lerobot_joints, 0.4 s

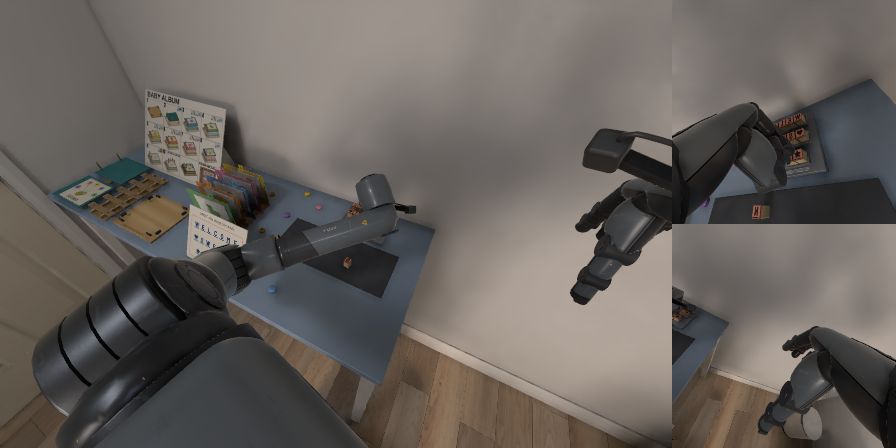R joints 94 67 -55 120 -99 94 -107, 441 -53 382, 0 0 -100, 100 0 0, 96, tips 17 -13 122, 29 106 123, 6 107 125, -18 107 121. L joints 18 42 -26 102 13 -82 65, 602 320 66, -1 0 -100, -85 -53 1, 0, tips 24 -44 81, 24 -48 124, 6 -44 75, -13 -40 67. Torso joints 665. Camera 111 53 621, 53 45 -72, 65 -76 0
{"right_j1.pos": 93.8, "right_j2.pos": 67.2, "right_j3.pos": -55.3, "right_j4.pos": 120.2, "right_j5.pos": -99.1, "right_j6.pos": 94.2, "right_j7.pos": -107.0, "right_grip.pos": 100, "right_thumb_x.pos": 16.8, "right_thumb_y.pos": -12.7, "right_thumb_z.pos": 121.9, "right_index_x.pos": 29.1, "right_index_y.pos": 106.0, "right_index_z.pos": 123.5, "right_middle_x.pos": 5.6, "right_middle_y.pos": 107.0, "right_middle_z.pos": 124.6, "right_ring_x.pos": -18.0, "right_ring_y.pos": 106.8, "right_ring_z.pos": 121.1, "left_j1.pos": 17.8, "left_j2.pos": 41.8, "left_j3.pos": -25.7, "left_j4.pos": 102.1, "left_j5.pos": 12.9, "left_j6.pos": -81.6, "left_j7.pos": 64.6, "left_grip.pos": 0, "left_thumb_x.pos": 23.9, "left_thumb_y.pos": -43.6, "left_thumb_z.pos": 80.6, "left_index_x.pos": 23.5, "left_index_y.pos": -47.9, "left_index_z.pos": 124.1, "left_middle_x.pos": 5.6, "left_middle_y.pos": -43.6, "left_middle_z.pos": 75.0, "left_ring_x.pos": -13.1, "left_ring_y.pos": -40.0, "left_ring_z.pos": 67.2, "t1.pos": 664.8}

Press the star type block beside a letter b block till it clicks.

{"right_j1.pos": 93.8, "right_j2.pos": 67.2, "right_j3.pos": -55.3, "right_j4.pos": 120.2, "right_j5.pos": -99.1, "right_j6.pos": 94.2, "right_j7.pos": -107.0, "right_grip.pos": 100, "right_thumb_x.pos": 16.8, "right_thumb_y.pos": -12.7, "right_thumb_z.pos": 121.9, "right_index_x.pos": 29.1, "right_index_y.pos": 105.9, "right_index_z.pos": 123.5, "right_middle_x.pos": 5.6, "right_middle_y.pos": 107.0, "right_middle_z.pos": 124.6, "right_ring_x.pos": -18.0, "right_ring_y.pos": 106.8, "right_ring_z.pos": 121.1, "left_j1.pos": 17.1, "left_j2.pos": 41.1, "left_j3.pos": -26.6, "left_j4.pos": 100.5, "left_j5.pos": 11.7, "left_j6.pos": -79.6, "left_j7.pos": 65.1, "left_grip.pos": 0, "left_thumb_x.pos": 23.5, "left_thumb_y.pos": -44.2, "left_thumb_z.pos": 80.8, "left_index_x.pos": 23.6, "left_index_y.pos": -47.8, "left_index_z.pos": 124.0, "left_middle_x.pos": 5.6, "left_middle_y.pos": -43.6, "left_middle_z.pos": 74.9, "left_ring_x.pos": -13.0, "left_ring_y.pos": -40.0, "left_ring_z.pos": 67.1, "t1.pos": 664.8}
